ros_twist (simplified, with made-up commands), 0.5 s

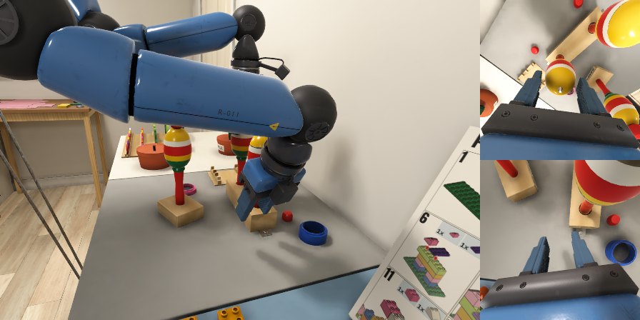R 520 -126 82, -12 45 -88, 97 24 0, 41. L 561 67 194, 0 0 -100, -80 -60 0, 62. Base. Camera 347 -536 339, 31 89 -34, 95 -31 4

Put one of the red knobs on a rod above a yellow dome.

right_twist: {linear: {x: 0.030, y: -0.002, z: 0.030}, angular: {x: 0.00, y: 0.00, z: 0.03}}
right_gripper: {position: 0.041}
left_twist: {linear: {x: -0.001, y: 0.002, z: 0.039}, angular: {x: 0.00, y: 0.00, z: 0.00}}
left_gripper: {position: 0.063}
cmd_vel: {linear: {x: 0.000, y: 0.000}, angular: {z: 0.000}}
